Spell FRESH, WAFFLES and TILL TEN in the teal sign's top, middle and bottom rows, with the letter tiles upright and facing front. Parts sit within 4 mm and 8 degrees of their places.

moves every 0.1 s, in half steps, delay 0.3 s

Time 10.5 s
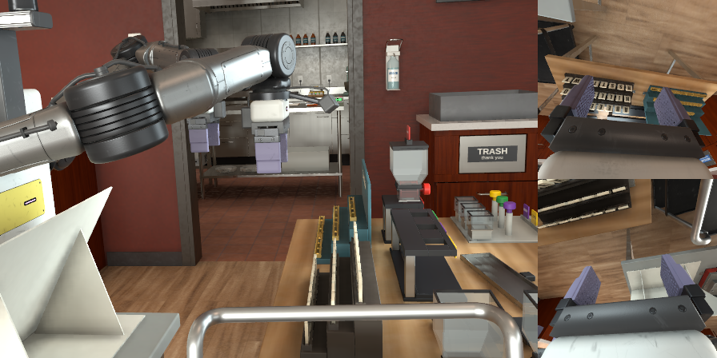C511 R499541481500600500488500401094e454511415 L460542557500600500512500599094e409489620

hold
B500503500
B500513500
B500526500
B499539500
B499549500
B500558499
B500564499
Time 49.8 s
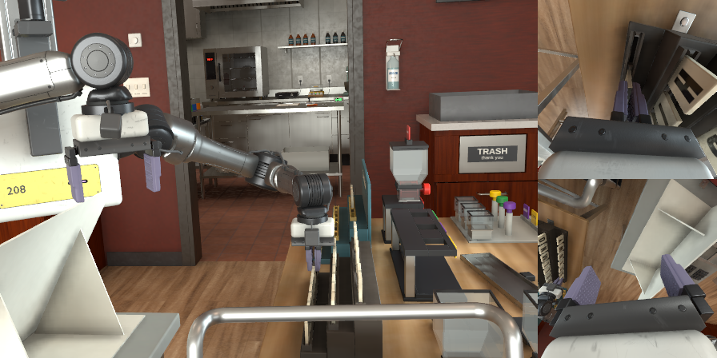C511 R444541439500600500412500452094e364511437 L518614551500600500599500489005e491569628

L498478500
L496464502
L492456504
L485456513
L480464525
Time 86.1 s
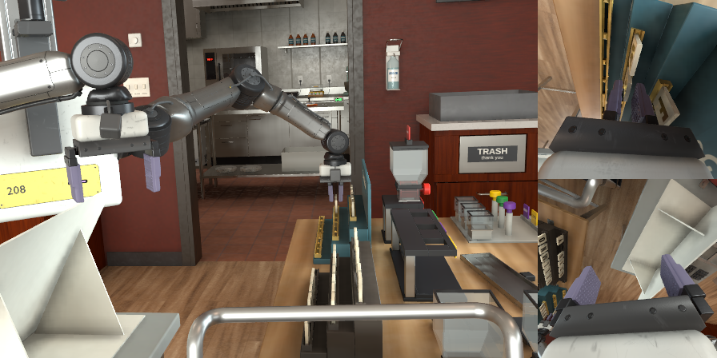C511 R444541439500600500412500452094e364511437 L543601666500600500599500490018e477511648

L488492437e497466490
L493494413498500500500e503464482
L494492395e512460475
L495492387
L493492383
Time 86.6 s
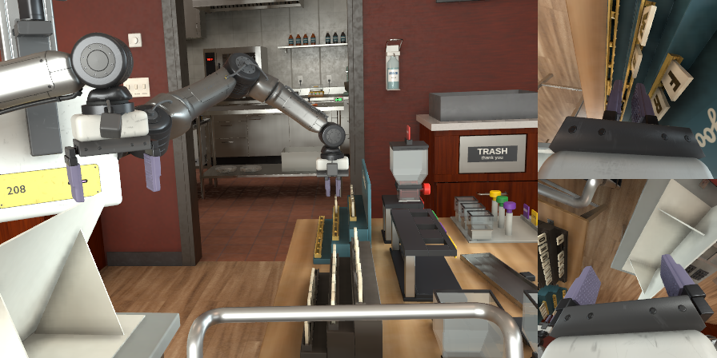C511 R444541439500600500412500452094e364511437 L540595653500600500599500489018e474501646

L493492379
L493490381
L495492381
L495492381e531482458
L495492381
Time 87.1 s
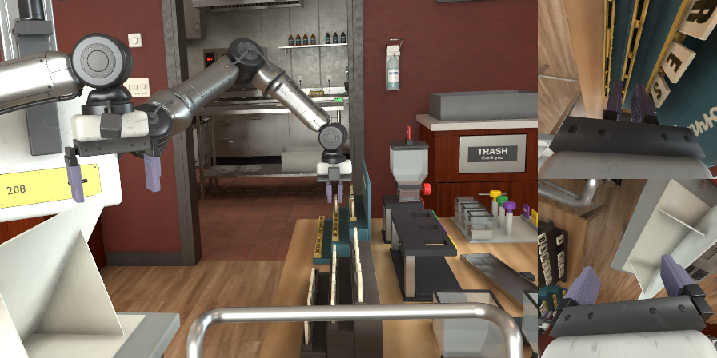C511 R444541439500600500412500452094e364511437 L538593626500600500599500489018e478494640

L493490381
L493490381
L493492383
L495492381
L495490381500500500500e541518458
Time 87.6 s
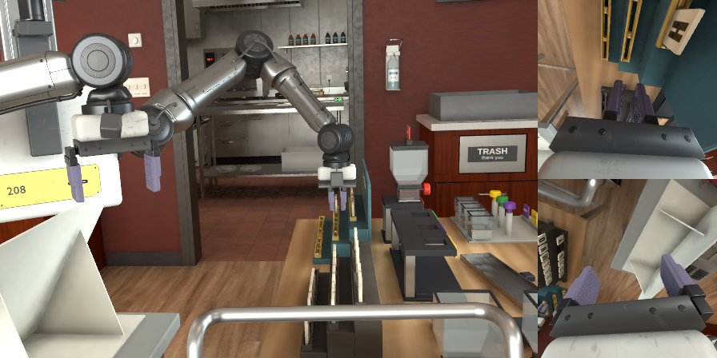C511 R444541439500600500412500452094e364511437 L537591596500600500599500489018e486490630

L493490381e543524459
L493492381e545536461
L495492381e546550463
L495492381e548566463
L495492383e550592465
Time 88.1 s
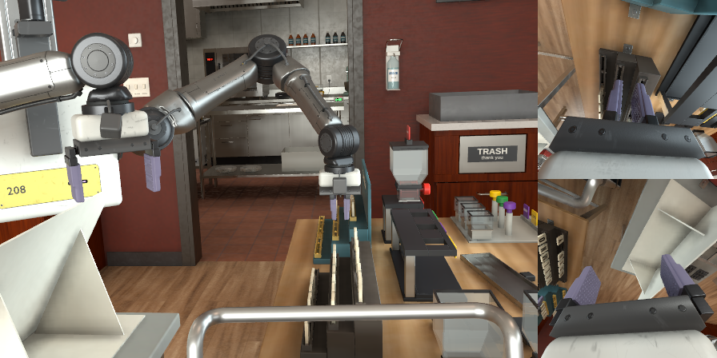C511 R444541439500600500412500452094e364511437 L536588565500600500599500489018e496493619

L496492406e539596478
L496494434e529586480
L499494452e519552479
L501496458e516512465
L501494452e513466447
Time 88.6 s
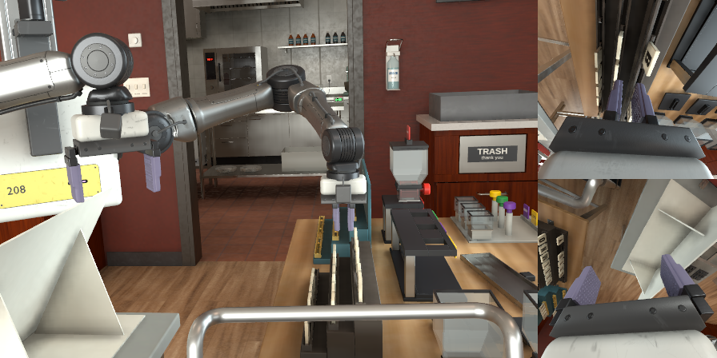C511 R444541439500600500412500452094e364511437 L534586536500600500599500489018e509516610

L498492430e511426413
L496490406e509418384
L495490387e508440368
L493492381
L495496389500500500500
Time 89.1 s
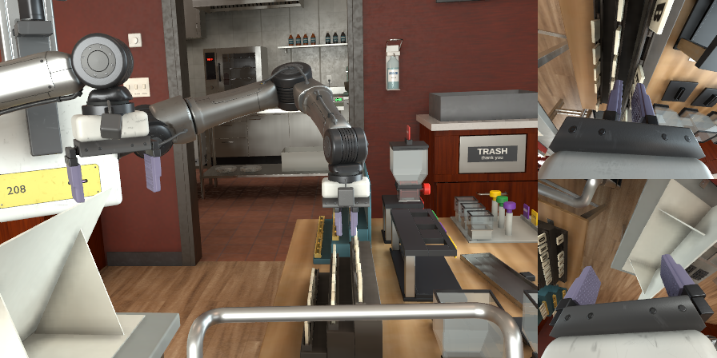C511 R444541439500600500412500452094e364511437 L534585523500600500599500489018e512511599

L498500402
L505508424
L511516447
L514516473
L513512489
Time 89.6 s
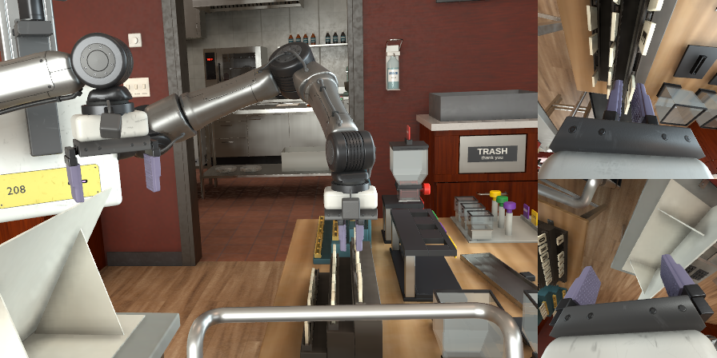C511 R444541439500600500412500452094e364511437 L533585494500600500599500489018e512501563

L508508498
L506506500
hold
hold
hold
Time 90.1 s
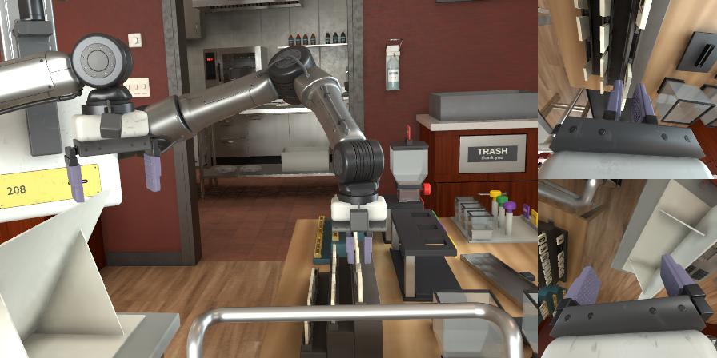C511 R444541439500600500412500452094e364511437 L536588490500600500599500489018e512504558

hold
L498516500
L498528500
L498530500
L500520500
L500510500
hold
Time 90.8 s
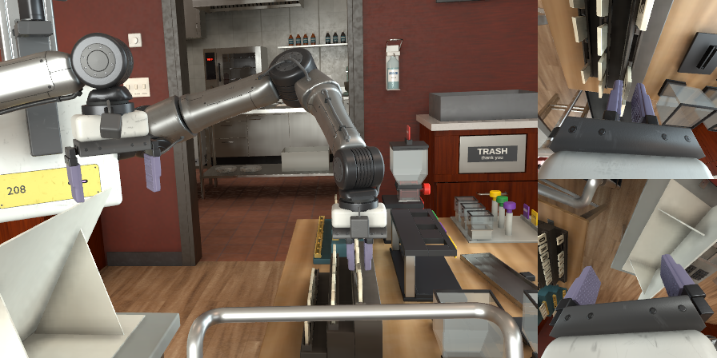C511 R444541439500600500412500452094e364511437 L536591490500600500599500489018e512505558

hold
L500500500500500500482
hold
hold
hold
hold
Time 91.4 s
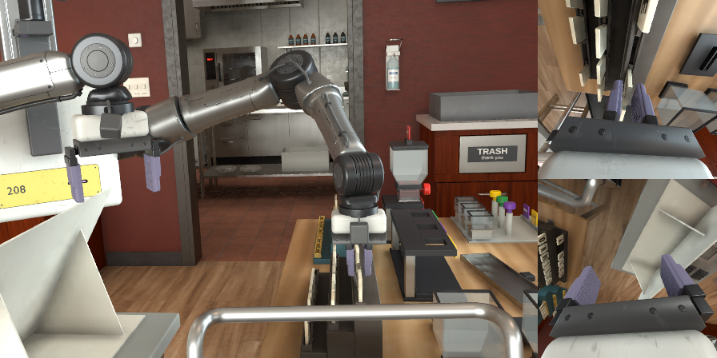C511 R444541439500600500412500452094e364511437 L536593490500600500599500489013e513506557

hold
L500498500
L500490500
L500478500
L496464502
L490454503
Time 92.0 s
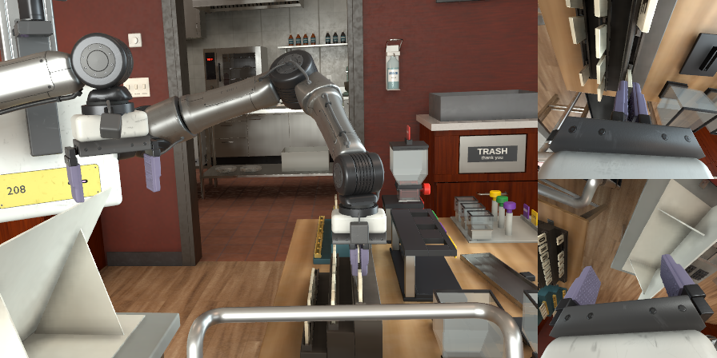C511 R444541439500600500412500452094e364511437 L536593490500600500599500489005e512506557

L479460515
L474470530
L478488557
L489500581
L500506604
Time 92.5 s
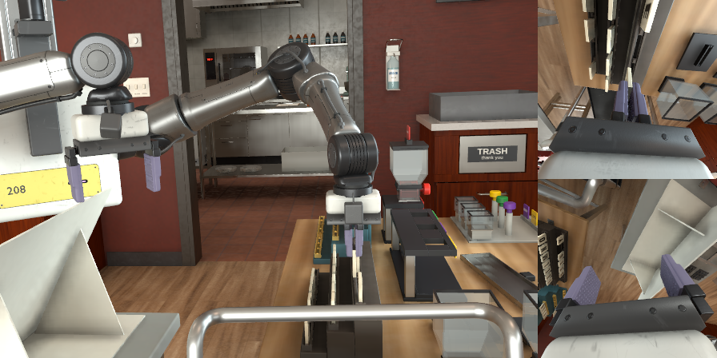C511 R444541439500600500412500452094e364511437 L532583493500600500599500489005e512501563

L505506613
L507508615e496540622
L507508609e492566624
L505508588e489580610
L502506562e489568575
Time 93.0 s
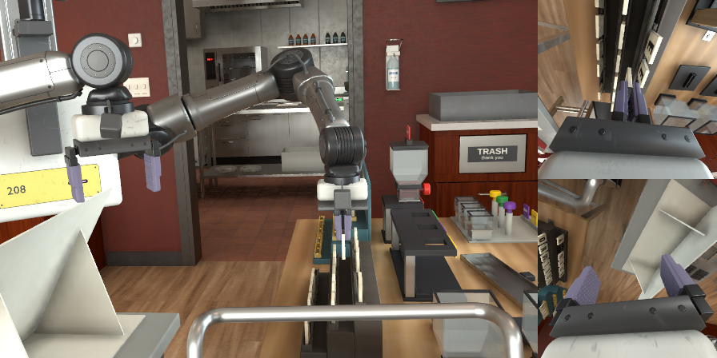C511 R444541439500600500412500452094e364511437 L531584515500600499599500489005e512503585

L503504546e487528549
L505502542e484484533
L505502546e481452521
L504504564e473426520
L506506591e460420534
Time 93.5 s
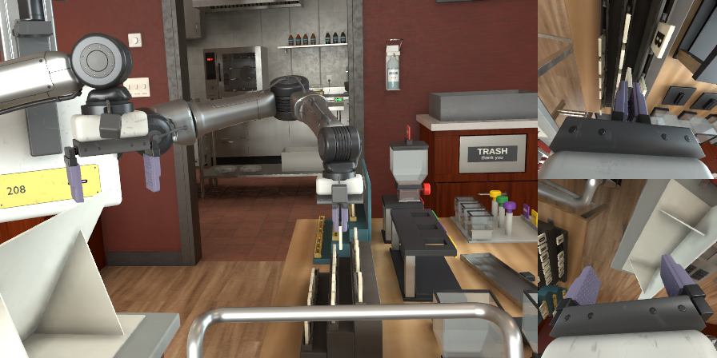C511 R444541438500600500412500452094e364511437 L532586535500600500599500489005e509517610

L507506611e451424541
L507508619e449434541
L507508621
L507508619
L507508619
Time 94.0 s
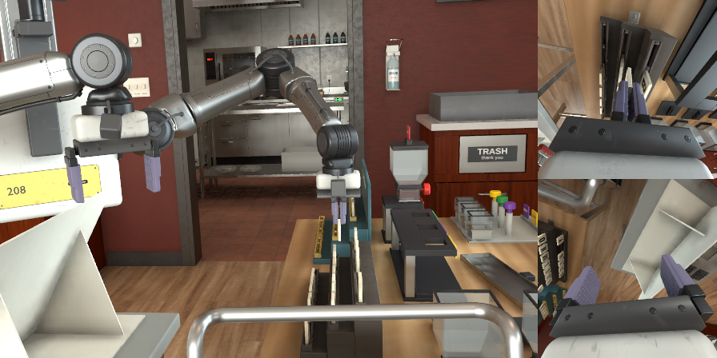C511 R444541439500600500412500452094e364511437 L534587558500600500599500489005e499498619

L507508619
L509508619
L509508619
L509508619
L507508619
